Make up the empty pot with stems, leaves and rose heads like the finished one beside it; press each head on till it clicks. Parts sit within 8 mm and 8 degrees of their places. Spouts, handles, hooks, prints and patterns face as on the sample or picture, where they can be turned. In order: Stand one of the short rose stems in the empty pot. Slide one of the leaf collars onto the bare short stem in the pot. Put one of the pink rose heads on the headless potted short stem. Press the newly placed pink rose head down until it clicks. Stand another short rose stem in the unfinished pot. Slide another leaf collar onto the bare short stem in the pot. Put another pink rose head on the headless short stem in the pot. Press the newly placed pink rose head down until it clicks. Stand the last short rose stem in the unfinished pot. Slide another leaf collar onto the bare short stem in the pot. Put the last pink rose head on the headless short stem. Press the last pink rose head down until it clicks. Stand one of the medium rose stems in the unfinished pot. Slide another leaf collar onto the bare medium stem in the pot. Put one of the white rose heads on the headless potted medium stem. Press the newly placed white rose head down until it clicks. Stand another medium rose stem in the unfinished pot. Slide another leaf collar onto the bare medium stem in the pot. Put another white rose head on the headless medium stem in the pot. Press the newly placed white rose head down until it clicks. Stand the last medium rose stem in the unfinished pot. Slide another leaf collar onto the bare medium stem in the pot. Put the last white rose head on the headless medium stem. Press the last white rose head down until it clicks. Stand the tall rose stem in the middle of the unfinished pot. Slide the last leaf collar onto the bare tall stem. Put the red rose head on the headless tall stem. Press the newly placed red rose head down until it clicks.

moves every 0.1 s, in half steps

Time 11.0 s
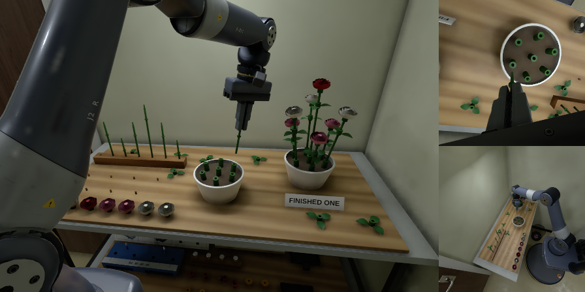C529 R510570397484598494409483461005e470485337

R496514491
R492528486
R492532488
R495528494
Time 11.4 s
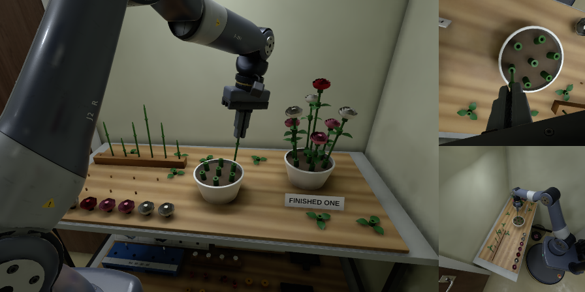C529 R509576395484598494409483461005e470485336

R497522497
R497514497
R497506497
hold
